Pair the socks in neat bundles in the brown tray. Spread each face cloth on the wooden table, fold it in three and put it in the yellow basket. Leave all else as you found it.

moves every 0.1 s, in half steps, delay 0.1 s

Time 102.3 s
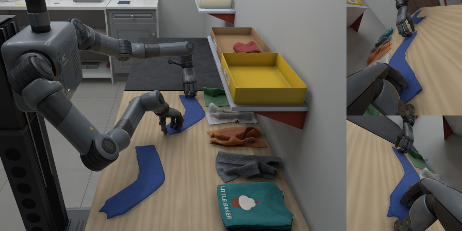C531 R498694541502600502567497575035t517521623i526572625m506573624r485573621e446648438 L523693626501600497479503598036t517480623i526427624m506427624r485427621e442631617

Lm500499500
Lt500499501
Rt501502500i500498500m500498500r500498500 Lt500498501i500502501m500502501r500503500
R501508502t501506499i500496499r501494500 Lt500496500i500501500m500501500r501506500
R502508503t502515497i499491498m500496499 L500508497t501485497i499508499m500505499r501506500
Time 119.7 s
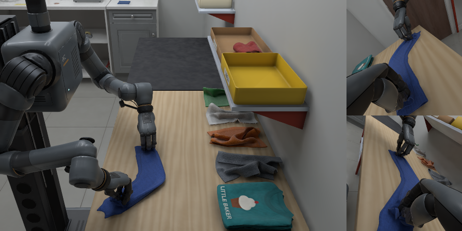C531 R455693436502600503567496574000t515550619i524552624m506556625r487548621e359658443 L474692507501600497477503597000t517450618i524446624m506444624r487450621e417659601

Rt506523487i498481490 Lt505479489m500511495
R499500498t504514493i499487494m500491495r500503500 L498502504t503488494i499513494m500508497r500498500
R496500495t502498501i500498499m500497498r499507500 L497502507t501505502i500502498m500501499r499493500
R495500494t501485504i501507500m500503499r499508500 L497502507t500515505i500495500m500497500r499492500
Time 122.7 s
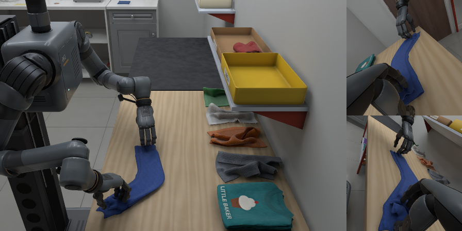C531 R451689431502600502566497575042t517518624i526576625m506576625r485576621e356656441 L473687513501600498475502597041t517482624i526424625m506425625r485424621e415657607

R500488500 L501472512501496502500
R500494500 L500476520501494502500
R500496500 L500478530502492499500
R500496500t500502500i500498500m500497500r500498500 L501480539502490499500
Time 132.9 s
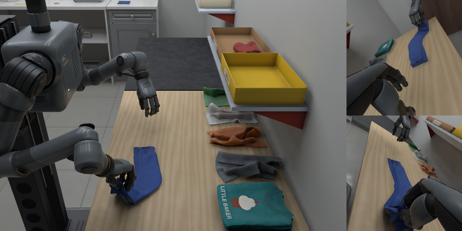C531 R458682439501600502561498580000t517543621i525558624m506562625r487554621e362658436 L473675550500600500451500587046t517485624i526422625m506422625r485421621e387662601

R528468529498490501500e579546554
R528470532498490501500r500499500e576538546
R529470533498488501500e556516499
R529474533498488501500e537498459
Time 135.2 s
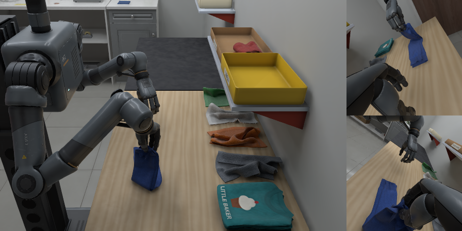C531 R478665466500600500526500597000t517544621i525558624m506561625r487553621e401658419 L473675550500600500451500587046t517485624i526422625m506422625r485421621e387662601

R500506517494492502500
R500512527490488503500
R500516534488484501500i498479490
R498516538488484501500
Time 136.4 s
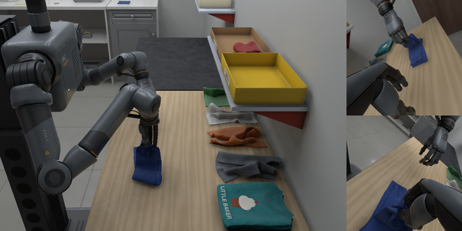C531 R477676485500597476498524597000t517543621i525558624m506561625r487553621e418656421 L473675550500600500451500587046t517485624i526422625m506422625r485421621e387662601

R495524534489490498500
R494526532489490498500
R494526532489490498500e518506521
R494526532489492498500
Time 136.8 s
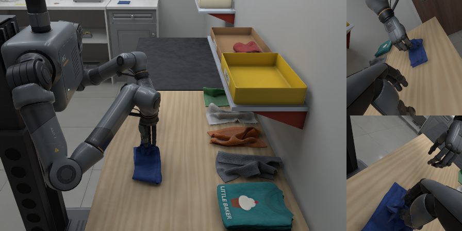C531 R476681492504595468491533594000t517543621i525558624m506561625r487553621e423656425 L473675550500600500451500587046t517485624i526422625m506422625r485421621e387662601

R494524532490494500500
R494524532492496499500
R494524532492498499500
R496520525494498499500
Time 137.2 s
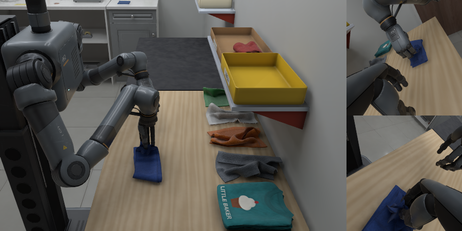C531 R474687498506592461487540591000t517543621i525558624m506561625r487553621e427657430 L473675550500600500451500587046t517485624i526422625m506422625r485421621e387662601

R497514517496498498500
R497508510
R498502504500500500500
R500500500
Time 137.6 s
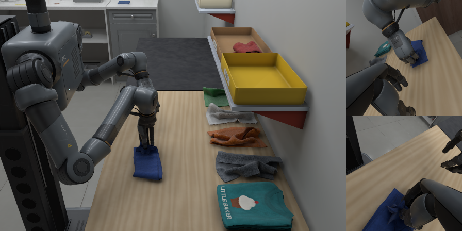C531 R474689502507591458487542590000t517543621i524558624m506561625r487553621e428657431 L473675550500600500451500587046t517485624i526422625m506422625r485421621e387662601

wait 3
Ri498479491
R500500500t503521490i499484493m500489495r500502500
R501502502501500502500t501503499i500495498m500495498r499506500
R500502503503500500500t500490502i500503500m500500499r499508500
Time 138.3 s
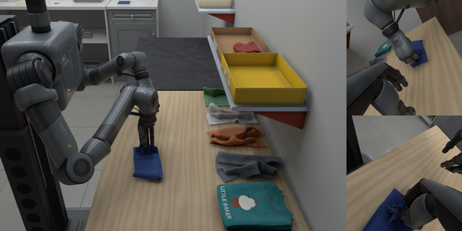C531 R474689502506591459487542590000t517543621i524558624m506561625r487554621e428657431 L473675550500600500451500587046t517485624i526422625m506422625r485421621e387662601

R500500503503500500500t500489502m500499499
R500500503504500502500t500485502i501507500m500504499r499507500
R500500503506500501500t500492501i500504500m500502500r500503500
R499500506506500501500t500494500i500505500m500505500r500505500
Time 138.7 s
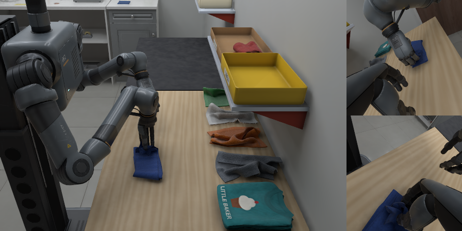C531 R474690502505592462487539591018t517529623i525564624m506563624r486563621e427658431 L473675550500600500451500587046t517485624i526422625m506422625r485421621e387662601

R499498506506500501500t500498500
R499498508508500501500t500497500i500504500m500505500r500505500
R499496508511500502500
R499494508514500502500t500496500i500504500m500504500r500504500
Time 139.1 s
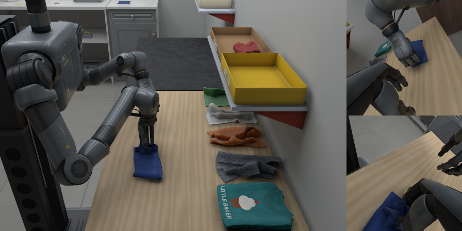C531 R473689504504594467486533593025t517526623i525567624m506568624r486568621e426658431 L473675550500600500451500587046t517485624i526422625m506422625r485421621e387662601

R497494510516500501500
R497494507516500501500t500495500i500504500m500504500r500504500
R500490503516500501500
R499484498514500502500
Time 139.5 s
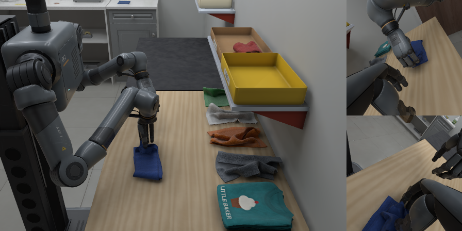C531 R473688506504597477486523596032t517522623i526571624m506571624r485572621e423659430 L473675550500600500451500587046t517485624i526422625m506422625r485421621e387662601

R501476494514500502500
R503468493514500502500
R503466490512500503500
R503474488511500502500
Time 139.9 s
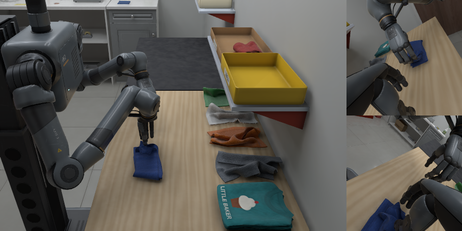C531 R473682505502599487486513598035t517521623i526572624m506573624r485573621e421659429 L473675550500600500451500587046t517485624i526422625m506422625r485421621e387662601

R504484482511500502500
R504492475510502503500
R504496468508504501500e475502489
R504496458507504500500e469500485
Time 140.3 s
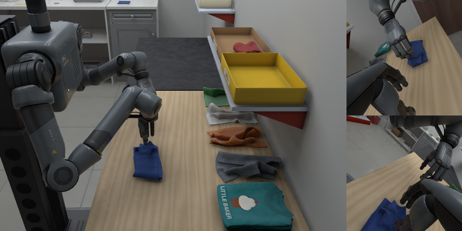C531 R474679501500600495487505599035t517521623i526572624m506573624r485573621e418659426 L473675550500600500451500587046t517485624i526422625m506422625r485421621e387662601

R504496448506506501500
R505498439507506503500
R507500431507508503500
R506498424506508501500
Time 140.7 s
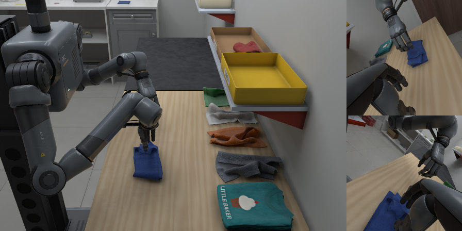C531 R476679487500600501492499600035t517521623i526572624m506573624r485573621e409658420 L473675550500600500451500587046t517485624i526422625m506422625r485421621e387662601

R505498422504508499500t500499500i500501500m500501500r500501500
R506500434503508500500
R505500449500506500500e481496491
R503500473
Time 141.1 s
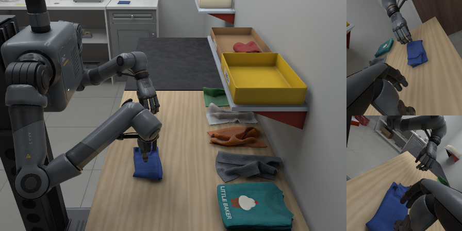C531 R477678473500600504498496600037t517520623i526573624m506573624r485574621e403656416 L473675550500600500451500587046t517485624i526422625m506422625r485421621e387662601

hold
R500500500
hold
R500500497
R501506492501504502500
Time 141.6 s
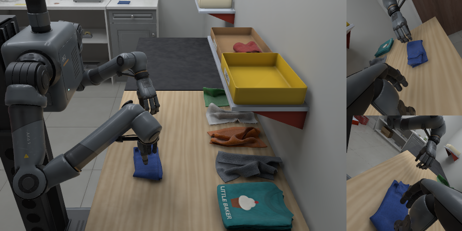C531 R477678472500600503498497600037t517520623i526573624m506573624r485574621e402656416 L473675550500600500451500587046t517485624i526422625m506422625r485421621e387662601

R501512482501506502500
R503518473502508499500
R504522468502508499500
R502524472503508500500
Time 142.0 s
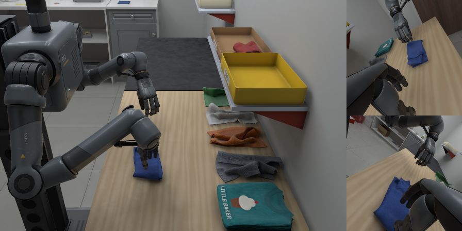C531 R477681468500600504502496600037t517520623i526573624m506573624r485574621e400656416 L473675550500600500451500587046t517485624i526422625m506422625r485421621e387662601

R500526480501508502500
R501524492500508500500
R500524497502508499500
R500524500502506499500
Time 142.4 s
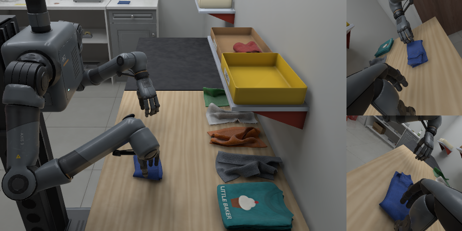C531 R478687464500600506509494599037t517520623i526573624m506573624r485574621e395656416 L473675550500600500451500587046t517485624i526422625m506422625r485421621e387662601

R500524500502504499500i500501500m500501500r500499500
R500520500502504499500t500505500i500499500m500499500
R500514500t500501500
R500508500t500506499i500497500r500496500
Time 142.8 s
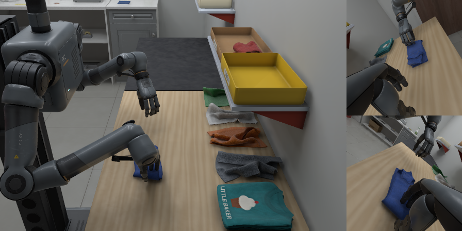C531 R478692464501600507512493599034t517522623i526573624m506573624r485573621e393657417 L473675550500600500451500587046t517485624i526422625m506422625r485421621e387662601

Rt500498500i500500501r500500499
Ri500501500r500501500
Ri500501500
hold
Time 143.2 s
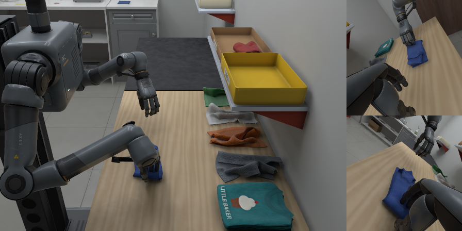C531 R478692464501600507512493599035t517521623i526573624m506573624r485573621e393657417 L473675550500600500451500587046t517485624i526422625m506422625r485421621e387662601

R500502500
R500504500
R500506500
R500506503
R500506503
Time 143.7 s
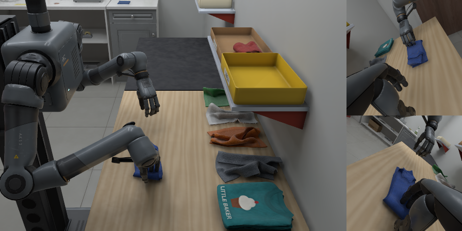C531 R478693464501600507512493599035t517521623i526573624m506573624r485573621e393657417 L473675550500600500451500587046t517485624i526422625m506422625r485421621e387662601

R500504500
Rm500501501
R500504500
hold
R500504500
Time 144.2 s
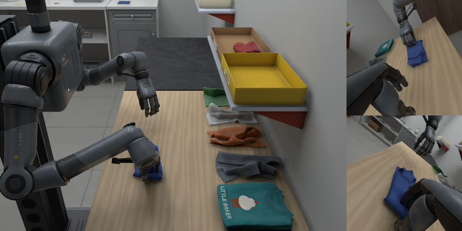C531 R478693464501600507512493599035t517521623i526572624m506572624r485573621e393657417 L473675550500600500451500587046t517485624i526422625m506422625r485421621e387662601

R500506500
Rt500502500i500499500m500499500r500498500
R501504502t501507499i500497500r501494500
R500504503t500502500i500499500m500499500r500497500
R501504504t500503500i500499500r500496500
R501504504t501513498i499493499m500497500r500497500
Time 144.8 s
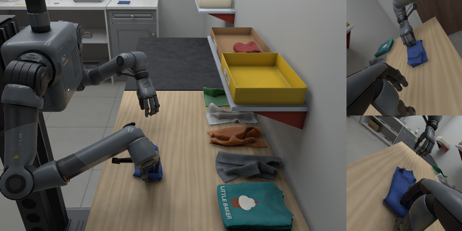C531 R478694465501600507512493599029t517524623i526570624m506570624r485569621e393657418 L473675550500600500451500587046t517485624i526422625m506422625r485421621e387662601

R501504504t500503501i500497501m500497501
R501504504t500502501i500497501m500497501r500497500
R501504504t499498501i500497500m500497501
Rt500509498i500495499m500498500r500496500
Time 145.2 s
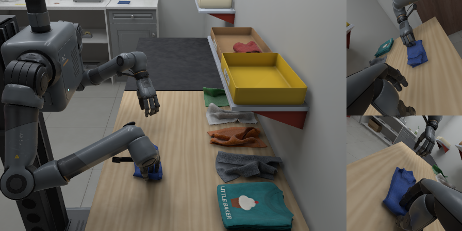C531 R478693466501600507512493599020t517529624i525565625m506566624r486565621e393657418 L473675550500600500451500587046t517485624i526422625m506422625r485421621e387662601

R501504504t502525491i499487496m500494498r500495500
R501504504t504535484i498481493m500491497
R501506504t504529485i499482493m500491497r500497500
Rt504524487
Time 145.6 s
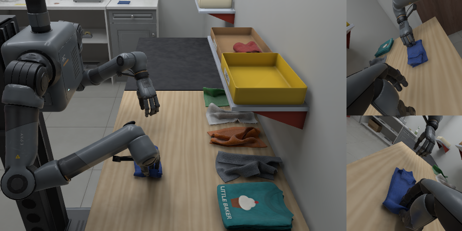C531 R478694467501600507512493599002t517543620i525560623m506562623r486561621e394658418 L473675550500600500451500587046t517485624i526422625m506422625r485421621e387662601

R501504502i499483493m500491497r500498500
R501504504t505524487i499482493r500498500
R502504506t505525487i498481493r500497499
R502504506m500490497
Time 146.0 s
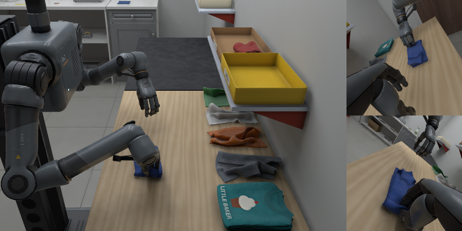C531 R478694468501600507512493599001t517543620i525560624m506562623r486559622e394658418 L473675550500600500451500587046t517485624i526422625m506422625r485421621e387662601

R501506504i498480492
Rt505526486r500498500
Rt505527486m500490496r500498500
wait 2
R498498504500498503500r500498500 L502500503
R497488507497496502500i498480491 L505500506498502501500
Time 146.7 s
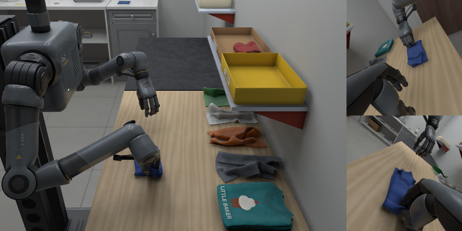C531 R478693468501600507512493599001t517543620i525560624m506561624r487557621e395658418 L473675550500600500451500587046t517485624i526422625m506422625r485421621e387662601

R500478510496494501500t505527485i498479491 L505498511
R499468513494492502500t505528485m500489495 L505498514500504500500
R497466517493490500500 L505498514
R497470520491490501500 L504498512501504502500
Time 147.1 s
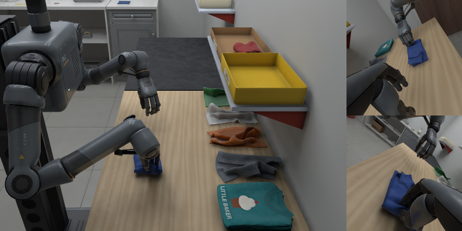C531 R478688470500600503507497600001t517543621i525560624m506561624r487556621e399657417 L474675552500600500453500588046t517485624i526422625m506422625r485421621e388662602

R498472521488490501500 L504498512
R498472524488492501500r500499500 L504498512500504500500
R497474530487492499500i498478491 L503500515
R496474532484490499500 L502498513500504500500
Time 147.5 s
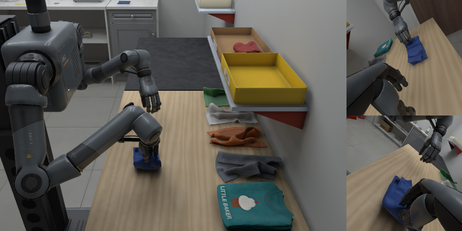C531 R477683474499600496501504600001t517543621i525560624m506561624r487555621e404656416 L475674555500600500455500589046t517485624i526422625m506422625r485421621e389661603

R496476535483490500500 L502498513500504500500
R496480535483490500500m500488495 L504498512500504500500
R495486538482490499500t505529484 L503500510
R494492536482490499500 L503498510500504500500
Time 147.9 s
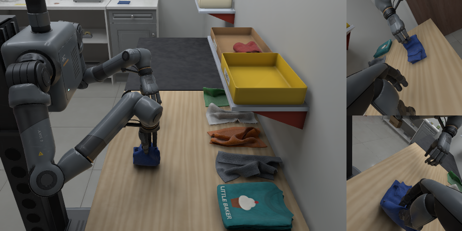C531 R476677482500598482492518598001t517543621i525560625m506560624r487555621e416654418 L475674558500600500458500591046t517485624i526422625m506422625r485421621e390661604

R494498536482490499500r500499500 L501498509500504500500
R494502536482490499500e547490513 L503496508500504500500
R493508537483490497500e549482506 L505496506500504500500
R493510537482490496500e547482510 L505496506500504500500
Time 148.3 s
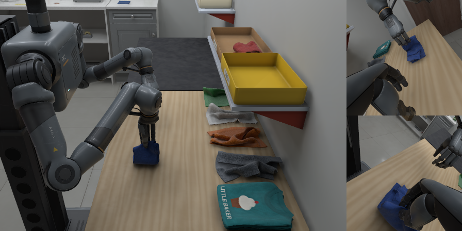C531 R475677490504595469485531594001t517542621i525560625m506560624r487554621e426652421 L476673559500600500460500592046t517485624i526422625m506422625r485421621e391660605

R493512537482492496500e549482514 L503496508500504500500
R491514539482492496500e551478515 L502496506500504500500
R491516536483492497500e544484520 L504498505500504500500
R493516535486492498500e541484522 L504500505
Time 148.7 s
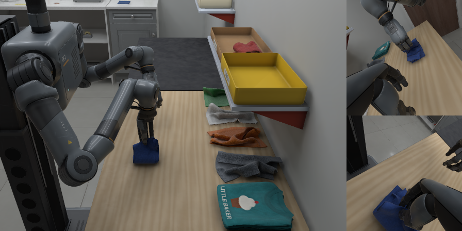C531 R474680496508590458481543588001t517542621i525559625m506560624r487554621e434649423 L476672561500600500463500593046t517485624i526422625m506422625r485421621e393660606

R494518532488494497500e539482519 L504500505500504500500
R494518532489494495500e532488524 L504500505
R494522532490496497500e524498530 L505500504500502500500
R494522529492496499500e515504531 L504500502500502500500
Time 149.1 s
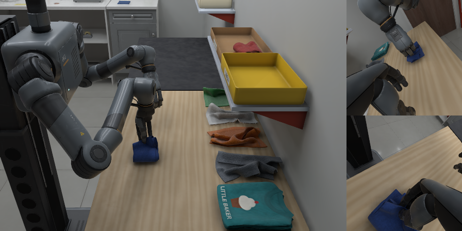C531 R473684504513585449478553582001t517542621i525559625m506560624r487554621e444646430 L477672562500600500465500594046t517485624i526422625m506422625r485421621e394660607

R495520524493496497500 L502498503500504500500
R496514515496498498500 L501500502
R499508508
R500502503
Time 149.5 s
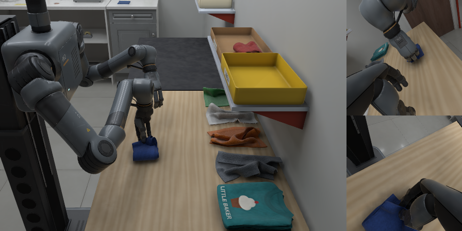C531 R472687508515582445477557579001t517542621i525559625m506560624r487554621e445647434 L478672562500600500467500594046t517485624i526422625m506422625r485421621e395659607

hold
hold
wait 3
R500502500t505529484
Rt503522490i499483493m500491497r500501500
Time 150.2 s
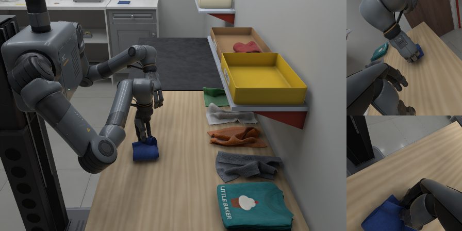C531 R472688509515582445477557579001t517542621i525559625m506560624r487554621e445647434 L478672562500600500467500594046t517485624i526422625m506422625r485421621e395659607

R500502503503502500500t501504498i500494497m500497499r500505500
R500500503506502501500t500492502i500501500m500501500r499507500
R500500503506502501500t500490502i500502500m500501500
R500500503506502501500t500487502i501506500m500505500r499506500
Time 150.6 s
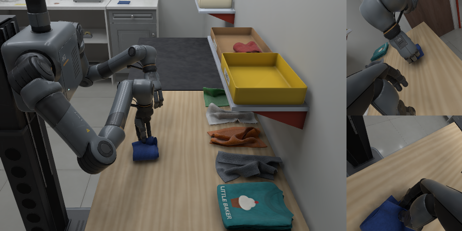C531 R472688509514584447478554581008t517536623i525560624m506560624r486560621e444647433 L478672562500600500467500594046t517485624i526422625m506422625r485421621e395659607

R501500504508502501500t500492501i500504500m500503500r500503500
R501498504508502501500t500494500i500505500m500505500r500505500
R499498506508502501500t500498500
R499498508510502503500t500496500i500505500m500505500r500505500
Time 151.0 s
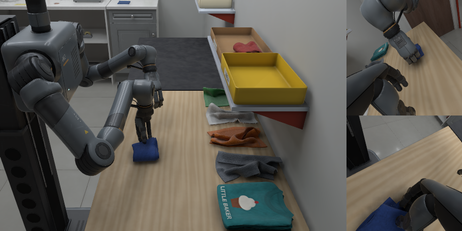C531 R472688510513586451479550584021t517528623i525565624m506565624r486565621e443648433 L478672562500600500467500594046t517485624i526422625m506422625r485421621e395659607

R498496511514502505500t500498500i500503500m500503500
R498494511515504504500t500495500i500505500m500505500r500505500
R499492508517504503500t500497500i500502500m500503500r500503500
R498488504517504503500t500496500i500504500m500504500r500504500
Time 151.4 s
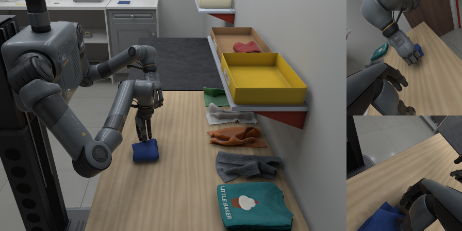C531 R471687513509592462479539590030t517524623i526570624m506570624r485570621e441649431 L478672562500600500467500594046t517485624i526422625m506422625r485421621e395659607

R498486501518504504500t500497500
R500476497518504504500
R501466494518506504500
R501460492518510504500
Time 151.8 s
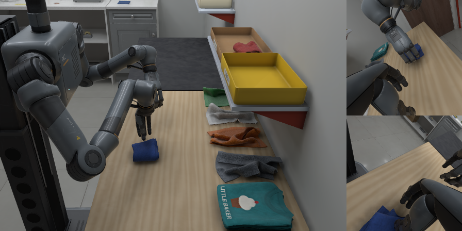C531 R471682513505596474482527595035t517521623i526573624m506573624r485573621e437650427 L478672562500600500467500594046t517485624i526422625m506422625r485421621e395659607

R503462490518512504500
R505468486516512501500
R506478478513514501500
R513484466511518502500
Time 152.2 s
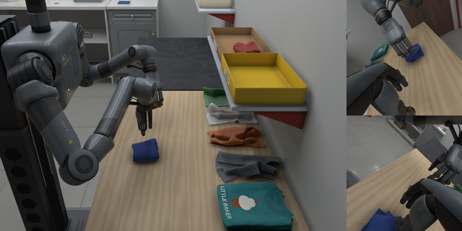C531 R472675511502599484489516598036t517521623i526573624m506573624r485573621e433650424 L478672562500600500467500594046t517485624i526422625m506422625r485421621e395659607

R517484455511520502500
R522486442510522500500
R525488432510524500500
R528488426510526500500e445496466
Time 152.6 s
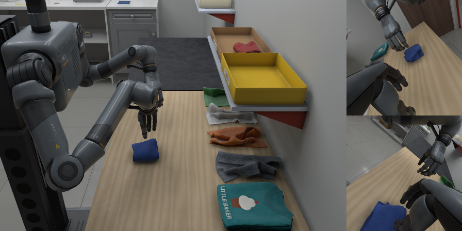C531 R476672501500600492505508600036t517521623i526573624m506573624r485573621e426649416 L478672562500600500467500594046t517485624i526422625m506422625r485421621e395659607

R531490423509528499500
R531492423506530498500
R532494422503528498500
R532496428503528498500
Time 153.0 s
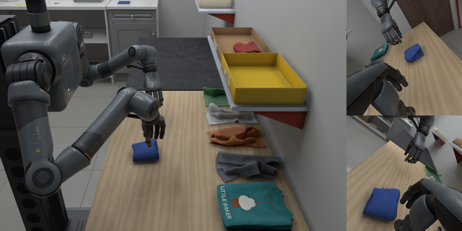C531 R483670483500600499528501596036t517521623i526573624m506573624r485573621e412647408 L478672562500600500467500594046t517485624i526422625m506422625r485421621e395659607

R531498433502528499500
R531498438500528500500
R531500440500526500500
R529500442500526500500
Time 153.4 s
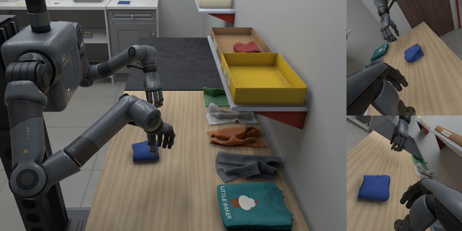C531 R490670469500600500547500588036t517521623i526573624m506573624r485573621e406646405 L478672562500600500467500594046t517485624i526422625m506422625r485421621e395659607

R529500442500526500500
R531500440500526500500
R532498442499528498500e494502502
R533500444499528498500
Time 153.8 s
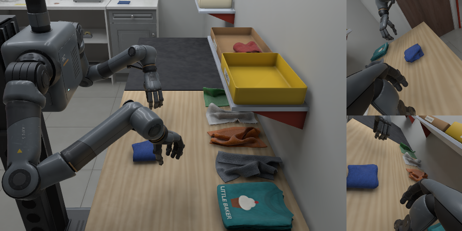C531 R496670457500600501561500579036t517521623i526573624m506573624r485573621e404645404 L478672562500600500467500594046t517485624i526422625m506422625r485421621e395659607

R533500444500528500500
R535500443500528500500
R533500444498526501500t500499500i500501500m500501500r500501500
R527498456497522500500
